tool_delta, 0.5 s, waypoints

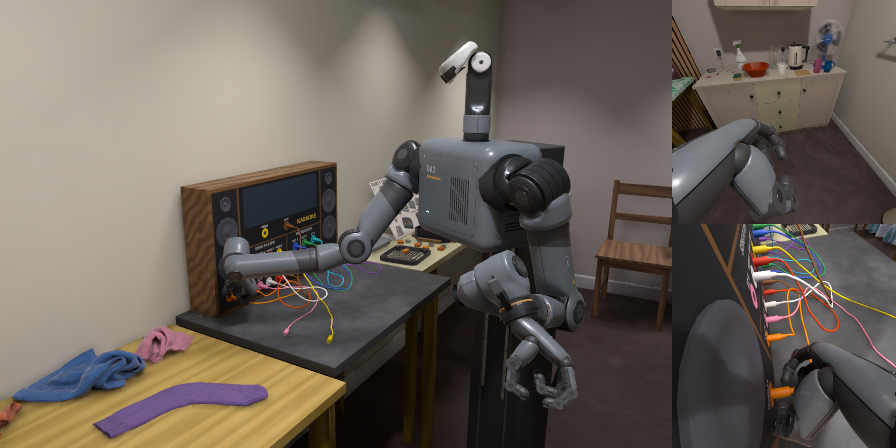R -336 646 1601, -61 76 24, 76 47 45, 10, tips 17 28 108, 26 66 109, 6 44 75, -13 41 65. L 310 490 755, -35 84 -42, -88 -13 46, 11, tips 18 -27 108, 26 -65 109, 6 -44 75, -13 -40 67. Base. Camera 702, 0 25 97, 100 1 0

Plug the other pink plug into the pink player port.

R490501462504493487499t500500500i500499500m500500501r500499501 L500500499501500499499t500500500i500500500m500500500r500500501 B500500500
